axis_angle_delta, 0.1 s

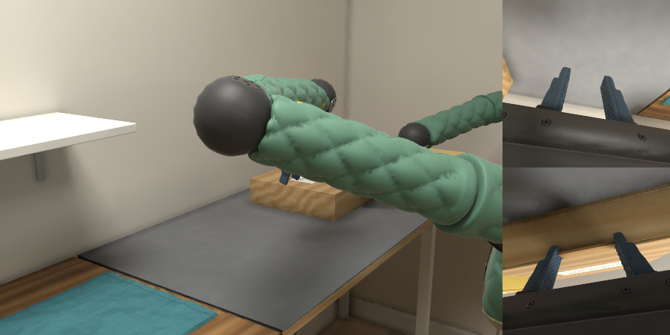R 616 -260 81, 68 0 -74, 0 100 0, 70. L 624 142 191, 34 0 -94, 0 100 0, 41. Base. Camera -121 1277 564, 59 -77 -25, -80 -60 -1

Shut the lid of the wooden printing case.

right position: 0.1 0.1 -0.1; rotation: 0.09 1.00 -0.02 0.5; gripper: 8.6
left rotation: -1.00 -0.09 0.00 0.1
base: 0.0 0.0 0.0
